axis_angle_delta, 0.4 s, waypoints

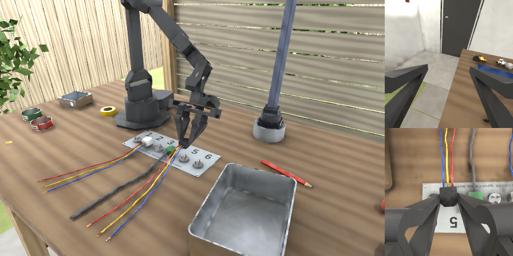R 251 -181 920, 46 -5 -89, -14 -99 -2, 25. L 253 611 1021, 95 8 -29, 9 -99 4, 66. Camera 793 104 1273, -80 -39 -46, -43 90 -1

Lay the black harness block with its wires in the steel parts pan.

right position: 1.8 0.8 14.7; rotation: 0.02 -0.22 0.98 13.7; gripper: 1.5
left position: 0.0 0.0 0.0
